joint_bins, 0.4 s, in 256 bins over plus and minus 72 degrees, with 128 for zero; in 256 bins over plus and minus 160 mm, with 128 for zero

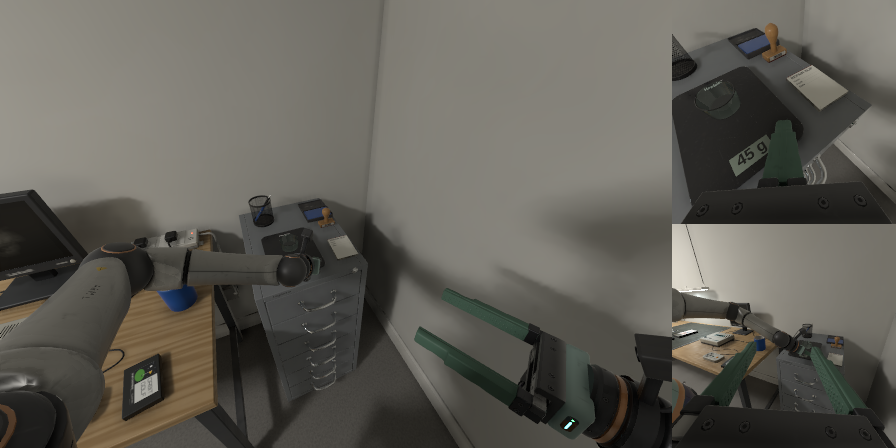R joints 8 31 -10 144 -100 54 -13, 337 -28 288, 33 94 -7, 93 -34 -14, 80. L joints 69 51 -97 97 -164 55 91, 594 289 33, 77 15 -63, 20 -98 1, 0. Torso joints 313. Camera 121 32 568, 75 30 -59, 37 -93 0

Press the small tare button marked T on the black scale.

128 128 128 128 128 128 128 255 133 135 131 142 134 137 123 127 128
